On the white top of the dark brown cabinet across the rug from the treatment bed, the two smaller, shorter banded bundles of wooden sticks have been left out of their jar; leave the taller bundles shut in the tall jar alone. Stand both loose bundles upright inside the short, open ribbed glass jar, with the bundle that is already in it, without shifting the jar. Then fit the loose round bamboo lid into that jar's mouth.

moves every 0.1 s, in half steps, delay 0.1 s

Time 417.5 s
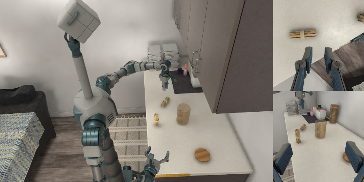C540 R516746414538507592592491462096e432793374 L540763569500600500438500422024e471731603

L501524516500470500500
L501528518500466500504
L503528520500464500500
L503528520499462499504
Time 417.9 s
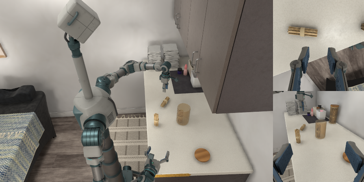C540 R516746414538507592592491462096e432793374 L541769573500600501457500410036e469731604

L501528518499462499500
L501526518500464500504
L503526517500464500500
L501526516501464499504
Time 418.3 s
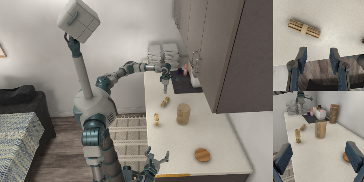C540 R516746414538507592592491462096e432793374 L542776578500600500484500401044e468733605

L501524516501464499500
L503524517500464500503
L503526517499464499500
L501524516499464499504
